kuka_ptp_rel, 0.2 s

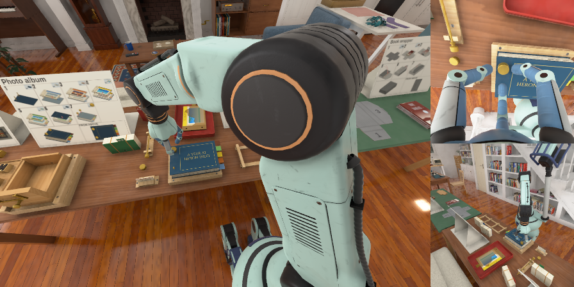R joints -38 21 90 -8 61 157, 400 312 945, 0 0 -100, -43 -90 0, 40, tips 0 -28 146, 24 14 146, -24 15 146. Torso joints 183. Base. Head -10 55. Camera 49 197 1421, 57 -10 -82, -17 -98 0

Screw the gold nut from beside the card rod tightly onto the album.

PTP_REL {A1 -0.65, A2 0.24, A3 -1.07, A4 0.28, A5 1.05, A6 -16.53}
GRIP(39.7)
